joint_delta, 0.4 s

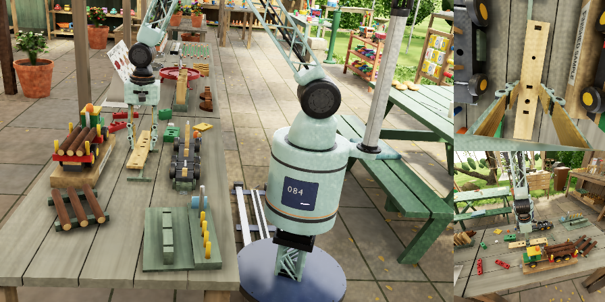R joints 75 35 122 -1 23 -94, 197 -610 38, 0 -1 -100, 34 -94 0, 55. Torso joints 34. Base. Camera 1509 122 667, -88 -26 -40, -32 95 7

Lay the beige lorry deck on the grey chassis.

R499495500500504500491 B500500500
